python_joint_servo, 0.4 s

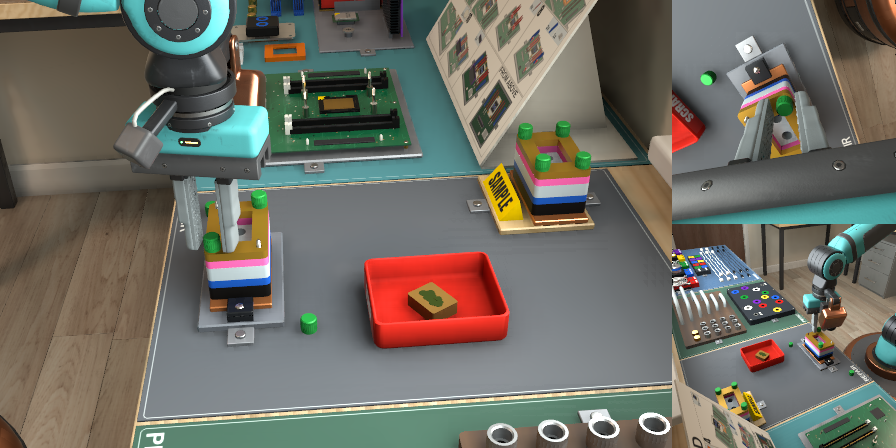R joints -27 -6 120 0 66 -74, 509 225 82, 0 0 -100, -98 -19 0, 22. Camera 851 -328 506, -31 78 -55, 94 35 -3
arm.servo_j([-0.466, -0.109, 2.094, -0.001, 1.159, -1.300])
arm.gripper.move(0.022)

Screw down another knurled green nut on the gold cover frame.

arm.servo_j([-0.469, -0.110, 2.095, -0.005, 1.157, -2.330])
